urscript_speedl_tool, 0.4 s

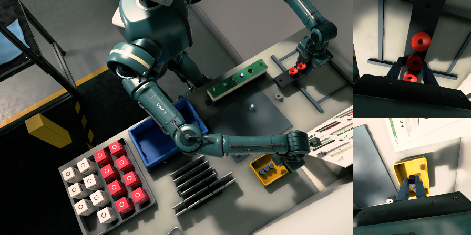R 242 956 201, 0 100 0, 50 0 -86, 16. L 394 975 582, 0 100 0, 49 0 -87, 48. Base. Camera 1028, -12 92 37, 99 13 0

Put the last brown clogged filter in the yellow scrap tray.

speedl(in_tool([0.008, 0.001, 0.063, 0.00, 0.00, 0.00]), a=5) # right
rq_move(255) # right
speedl(in_tool([0.000, 0.000, 0.000, 0.00, 0.00, 0.00]), a=5) # left
rq_move(167) # left
set_base([0.000, 0.000, 0.000])
